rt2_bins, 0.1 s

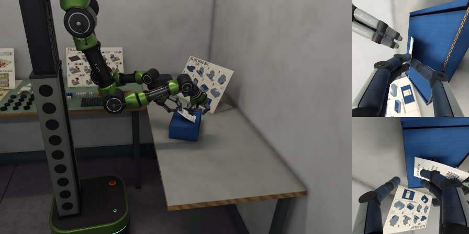R 629 -197 938, 17 42 -89, -94 35 -1, 40, tips 0 -29 145, 12 28 147, -12 28 146. L 541 -130 934, 79 -35 -50, -46 20 -86, 0, tips 0 7 145, 12 -6 147, -12 -7 146. Base. Camera 145 -1480 1613, 24 85 -46, 97 -25 4

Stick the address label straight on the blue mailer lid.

0 129 134 124 128 128 128 174 128 128 128 128 128 128 128 128 128 128 128 126 128 128 128 255 128 128 128 128 128 128 128 128 128 128 128 128
